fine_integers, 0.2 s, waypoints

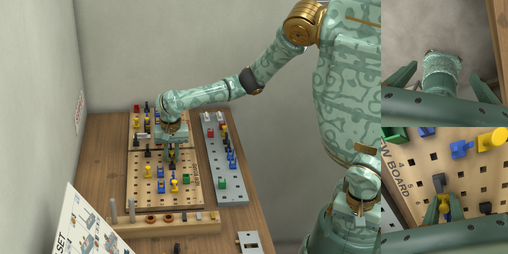R 203 -589 836, 0 0 -100, 59 -80 0, 21. L 345 43 899, 0 0 -100, 0 -100 0, 110. Base. Camera 1315 165 1774, -73 -45 -52, -52 85 0
20312,-58905,83575,-29799,-9812,-10,2090,34533,4283,89945,31414,2,-6,11000,0,0,0

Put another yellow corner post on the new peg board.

20312,-58909,83422,-29805,-9803,-1,3590,34564,4240,89948,31419,2,-7,11000,-3,4,1
